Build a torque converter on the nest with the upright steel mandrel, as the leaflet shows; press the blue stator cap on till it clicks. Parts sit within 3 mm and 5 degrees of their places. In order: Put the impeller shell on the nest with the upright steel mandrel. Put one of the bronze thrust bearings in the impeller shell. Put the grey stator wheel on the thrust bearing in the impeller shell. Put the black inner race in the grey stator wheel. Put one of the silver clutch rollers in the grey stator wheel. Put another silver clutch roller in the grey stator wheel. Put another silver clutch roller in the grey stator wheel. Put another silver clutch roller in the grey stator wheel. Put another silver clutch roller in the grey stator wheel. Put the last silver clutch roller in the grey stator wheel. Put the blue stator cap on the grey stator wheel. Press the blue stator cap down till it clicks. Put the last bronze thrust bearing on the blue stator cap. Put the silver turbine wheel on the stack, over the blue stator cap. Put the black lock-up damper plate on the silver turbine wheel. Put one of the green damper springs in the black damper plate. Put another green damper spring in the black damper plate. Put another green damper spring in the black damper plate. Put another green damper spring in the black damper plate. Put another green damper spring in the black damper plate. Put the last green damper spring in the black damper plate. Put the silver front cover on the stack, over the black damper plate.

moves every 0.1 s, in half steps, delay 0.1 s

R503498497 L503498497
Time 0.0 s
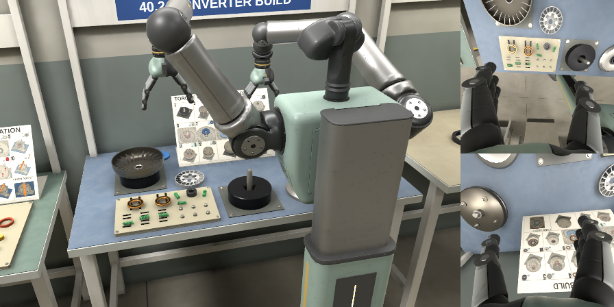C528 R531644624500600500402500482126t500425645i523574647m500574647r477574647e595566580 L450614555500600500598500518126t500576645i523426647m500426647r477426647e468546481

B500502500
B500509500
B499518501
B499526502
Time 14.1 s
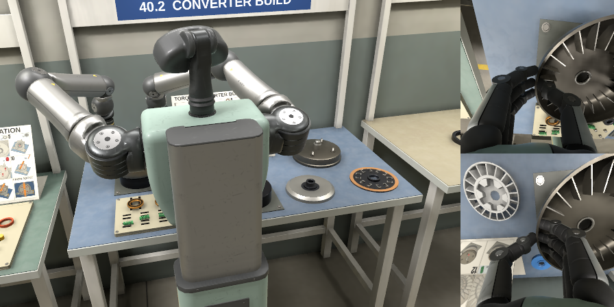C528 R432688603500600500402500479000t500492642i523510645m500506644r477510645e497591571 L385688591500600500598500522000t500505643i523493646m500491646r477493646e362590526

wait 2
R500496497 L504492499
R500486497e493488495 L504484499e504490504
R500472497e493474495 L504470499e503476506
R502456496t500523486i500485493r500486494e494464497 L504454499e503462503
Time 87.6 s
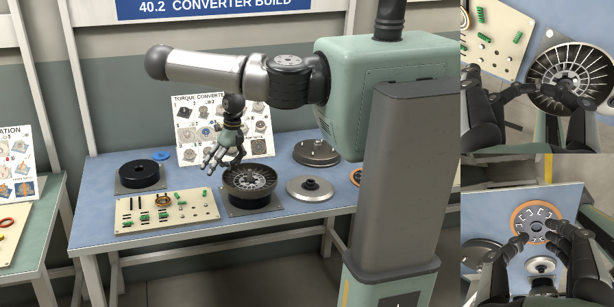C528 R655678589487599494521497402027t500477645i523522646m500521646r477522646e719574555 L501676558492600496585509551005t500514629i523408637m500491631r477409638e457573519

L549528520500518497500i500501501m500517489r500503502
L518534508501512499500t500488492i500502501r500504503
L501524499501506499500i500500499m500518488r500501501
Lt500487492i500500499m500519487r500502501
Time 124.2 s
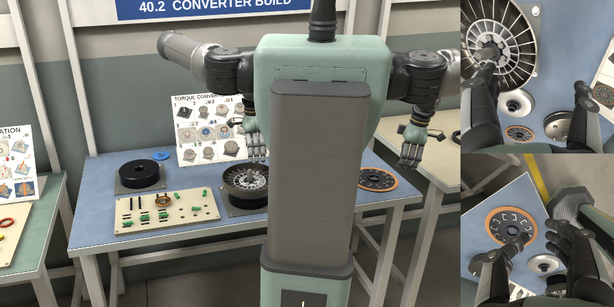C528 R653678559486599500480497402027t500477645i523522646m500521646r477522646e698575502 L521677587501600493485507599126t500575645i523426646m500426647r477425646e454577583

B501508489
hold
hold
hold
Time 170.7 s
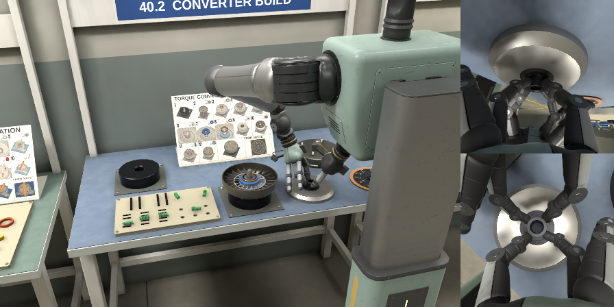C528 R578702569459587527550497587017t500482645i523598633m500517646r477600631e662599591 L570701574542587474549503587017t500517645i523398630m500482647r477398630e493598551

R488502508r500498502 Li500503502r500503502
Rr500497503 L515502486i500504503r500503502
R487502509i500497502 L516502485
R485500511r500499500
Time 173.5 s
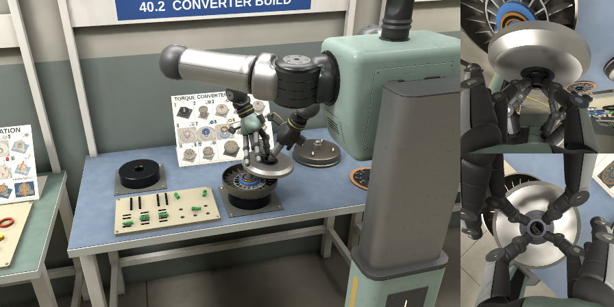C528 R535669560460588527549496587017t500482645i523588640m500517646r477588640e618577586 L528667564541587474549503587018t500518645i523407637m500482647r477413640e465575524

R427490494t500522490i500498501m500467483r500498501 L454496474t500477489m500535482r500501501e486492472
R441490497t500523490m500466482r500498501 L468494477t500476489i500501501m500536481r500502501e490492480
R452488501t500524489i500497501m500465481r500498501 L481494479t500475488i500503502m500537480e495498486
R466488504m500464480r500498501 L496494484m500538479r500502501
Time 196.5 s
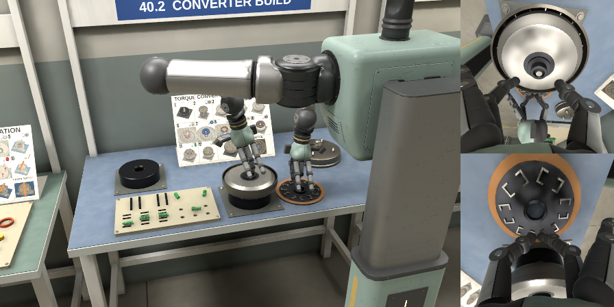C528 R558696568489599495521498402005t500488643i523601631m500510645r477598633e630592589 L516673558524597505478501598059t500539645i523397629m500463647r477398630e456578501

R503498500
Rr500502498
hold
Rr500503498
hold
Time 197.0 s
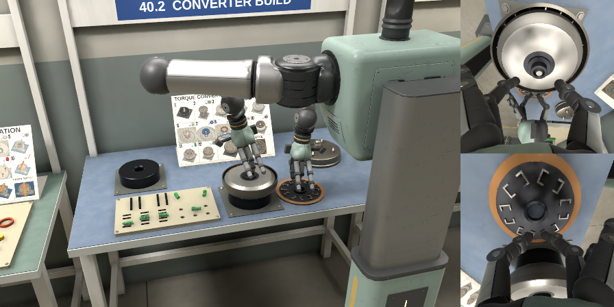C528 R558696568489599495521498402013t500484644i523602629m500514646r477596635e630592589 L516673558524597505478501598059t500539645i523397629m500463647r477398630e456578502

Rr500504497
Rr500505496
hold
hold
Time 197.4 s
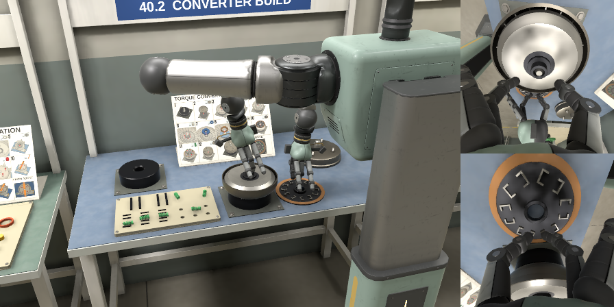C528 R558696568489599495521498402013t500484644i523602629m500514646r477601630e630592589 L516673558524597505478501598059t500539645i523397629m500463647r477398630e456578502

R496516496
R489534494
R490538493
R496532496
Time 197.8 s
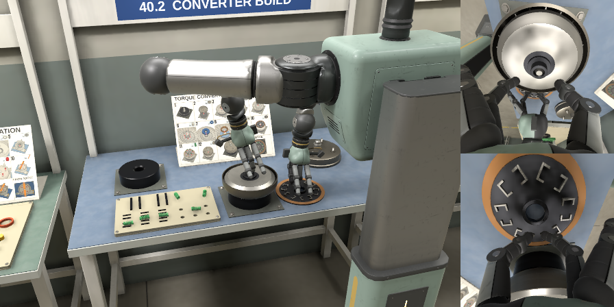C528 R557701567489599495521498402013t500484644i523602629m500514646r477603629e628595588 L516673558524597505478501598059t500539645i523397629m500463647r477398630e456578502

R501528499
R506520500
R511508500
R520502501
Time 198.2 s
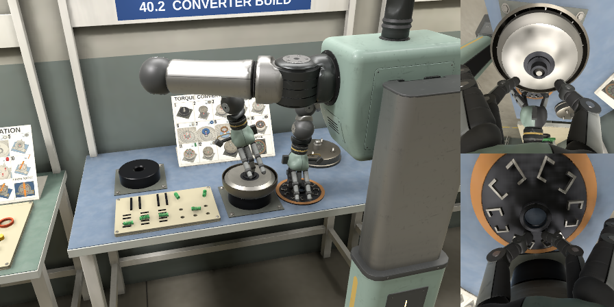C528 R557707568489599495521498402013t500484644i523602629m500514646r477603629e627599586 L516673558524597505478501598059t500539645i523397629m500463647r477398630e456578502

R528500504
R542500507
R552500509
R559500511t500501501 L508498500
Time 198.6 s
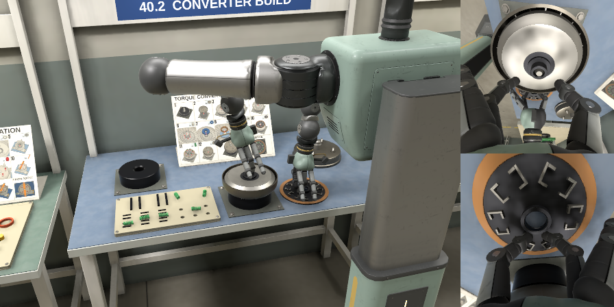C528 R564707569488599495521498402014t500483645i523602629m500515647r477603629e635598589 L516674558524597505478501598059t500539645i523397629m500463647r477398630e456578502

R563500513m500499500 L529498506500500503500
R563500513e549488512 L553498511500500508500
R563500513e551486511 L572498516500500511500
R560500512e551490508 L580498519498500513500
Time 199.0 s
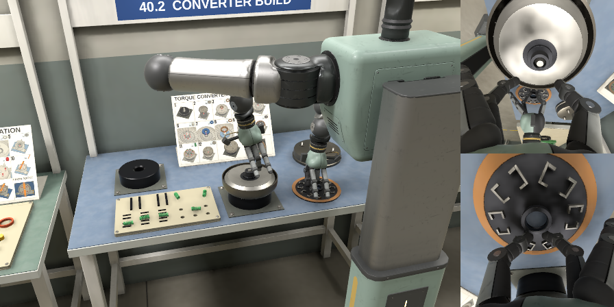C528 R575706571488599495521498402014t500484645i523602629m500516647r477603629e643597591 L524674560521598504478500598059t500539645i523397629m500463647r477398630e458578508

R559500511e551492505 L580498516497500511500
R556500511m500498500e549492504 L573498514498500510500
R549500509m500497499e542494502 L559498511500500508500
R538500506t500500499e531494501 L542498507500500506500
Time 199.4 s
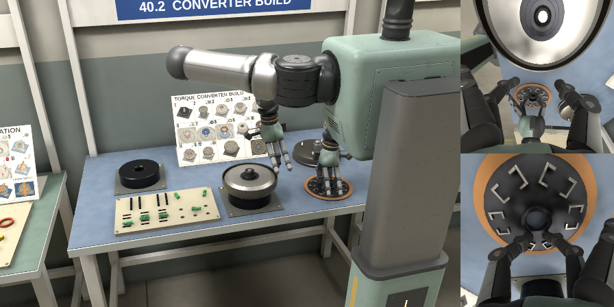C528 R588706574488599495521498402014t500484645i523602629m500515647r477603629e657595592 L541674564512599502478500598059t500539645i523397629m500463647r477398630e471577533

R524500502 L524496502500500503500
L508498500
R501500499
hold
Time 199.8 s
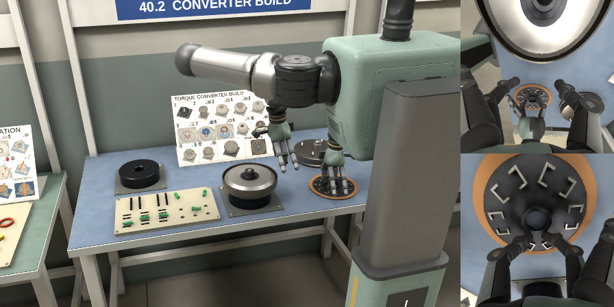C528 R590707575488599495521498402013t500484645i523602629m500515647r477603629e659594592 L544674565511599502478500598059t500539645i523397629m500463647r477398630e474577537

R501498499t500498500m500500499 L506498497
R500484497t500494500m500504499 L531500504
R504468499501500499500t500489500m500509500 L559506511500500503500
R525462504502500496500t500488500m500512500 L580514516498500504500
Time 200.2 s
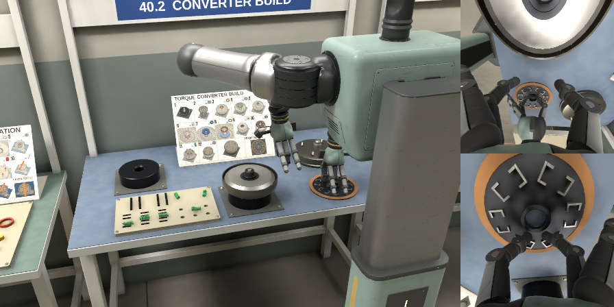C528 R591703575489599496521498402021t500479645i523602629m500518646r477603629e659592592 L550674566510599502478500598059t500539645i523397629m500463647r477398630e478578542

R551462511502500496500t500488500m500513501 L590522518500500506500
R577476516503500494500t500489500m500512500 L583542516500500506500
R590490518503500494500t500489500m500512500 L570560512500500506500
R593496518503500494500e571478489 L552572506e565546533
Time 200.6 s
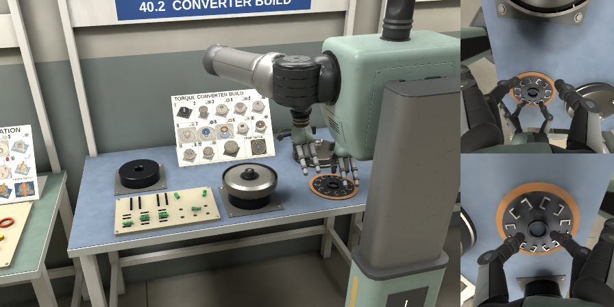C528 R606698578493600497521499402049t500466645i523602629m500533646r477603629e672586592 L567684570506600500478501598059t500539645i523397629m500463647r477398630e497585556

R583496516503500494500m500505500 L531570504500500503500e547540519
R566496513t500497500 L518560502
R549496509502500496500 L511544500501502501500
R525498504 L504520499
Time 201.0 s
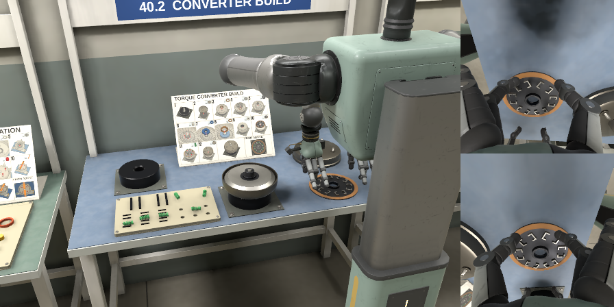C528 R620698581495600499521500402058t500462645i523602629m500537646r477603629e682583590 L572696571504600500478501598059t500539645i523397629m500463647r477398630e504592559

L501504499
L499500499
hold
hold
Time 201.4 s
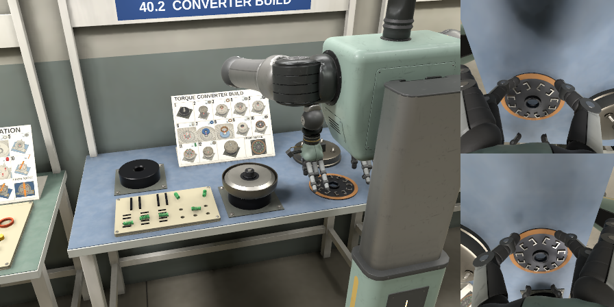C528 R622698582496600499521500402058t500461645i523602629m500537646r477603629e684583589 L573698571504600500479500598059t500539645i523397629m500463647r477398630e506594559

hold
hold
R497498497 L499498499
hold
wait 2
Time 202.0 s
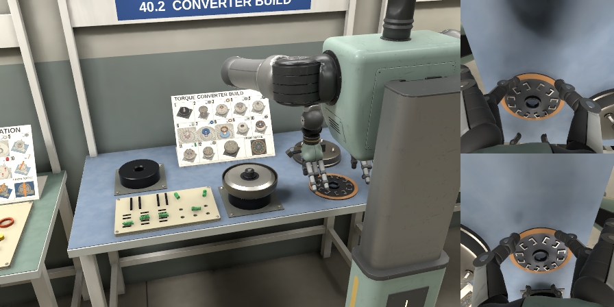C528 R622698582496600499521500402058t500461645i523602629m500537646r477603629e684583589 L573698571504600500479500598059t500539645i523397629m500463647r477398630e506594559

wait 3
R497522497 L499518490
R495542494 L499538484
R496540493 L500538489
R497528497 L499528496
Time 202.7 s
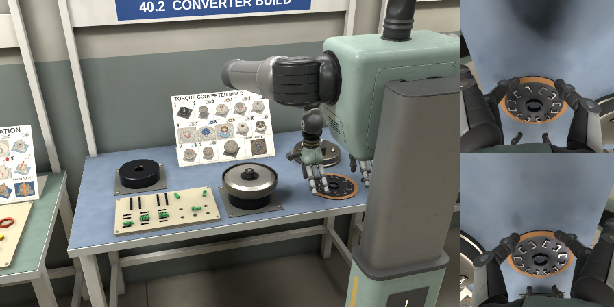C528 R621704581497600499521500402058t500461645i523602629m500537646r477603629e682588589 L573703570504600500479501598059t500539645i523397629m500463647r477398630e506598558

R497522497 L501520499
R497518497 L503516497
L500508497
R499504499 L499502499
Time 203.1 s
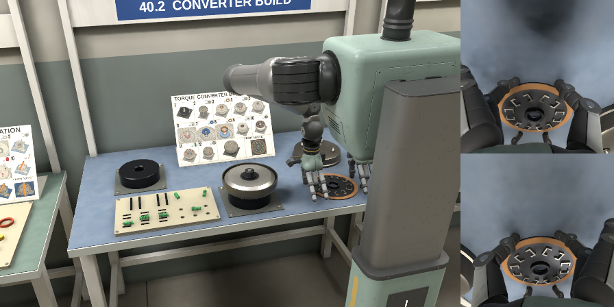C528 R621708581497600499521500402059t500461645i523602629m500538646r477603629e681590589 L573707570504600500479500598059t500539645i523397629m500463647r477398630e507600558

hold
hold
R494502497m500500501 L504502499
R489502497t500498501 L510502502
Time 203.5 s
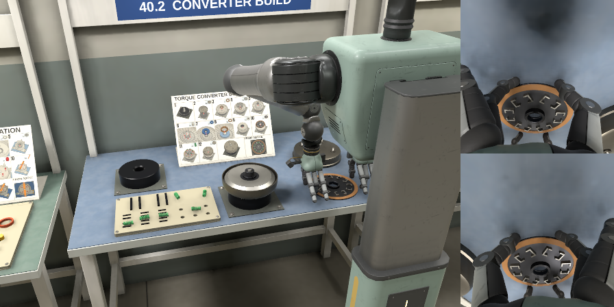C528 R621708581497600499521500402059t500461645i523602629m500538646r477603629e681590589 L573707570504600500479500598059t500539645i523397629m500462646r477398630e507600558

R485504495 L515502502
R483506494 L517504501m500499501
R482506492t500499500 L517504501
R476506492 L521504502
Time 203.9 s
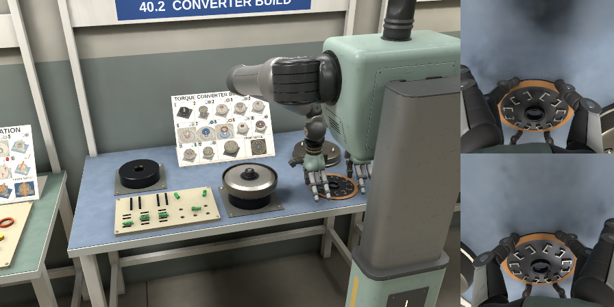C528 R618708581498600500521500402061t500460645i523602629m500538646r477603629e678591590 L576707570503600500479500598060t500540645i523397629m500462646r477398630e510601559

R471506492 L527504503
R466506490m500498501e474508505 L531504504t500499500
R466506490t500506500i500498502m500490500r500498502e477504505 L530506503t500496500i500501501m500507500r500500499
Rt500514498i500495504m500480497r500495504 L528506501t500489499i500503503m500519498r500502502
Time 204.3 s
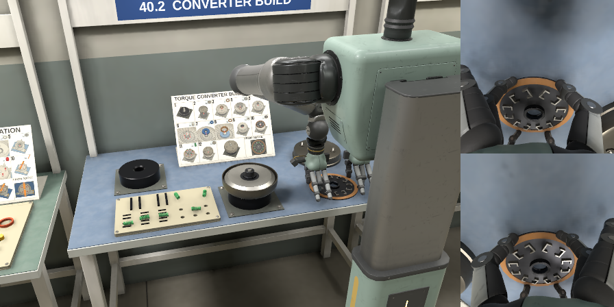C528 R618708580499600500522500402064t500458645i523602629m500540646r477603629e676591590 L576707571501600500479500598065t500540645i523397629m500458647r477398630e512601560

Rt500522497i500494505m500469493r500494505 Lt500480496i500505505m500534492r500504503
Rt500524496i500494505m500465491r500494505 Lt500471493i500508506m500545486r500505504
Rt500522496i500494505m500467492r500494505 Lt500492500i500497497m500519497r500495495
Rt500518497i500494505m500470493r500494505 Lt500489500m500507500
